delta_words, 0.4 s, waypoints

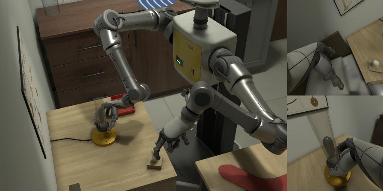R -241 1149 1162, -41 70 -58, -82 0 58, 52, tips 13 16 134, 26 83 135, 7 85 135, -11 43 65. L 53 976 860, 0 100 0, 86 0 50, 104, tips 9 10 133, 26 -112 135, 6 -113 135, -11 -44 72. Base. Camera 1228, -3 64 76, 100 5 0

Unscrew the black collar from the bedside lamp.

R left 3 up 1 ccw 40 close 14t500512498i500496499m500495499r500501496 L right 0 tipaway 0t500500500i500500500r500500500 B500500500
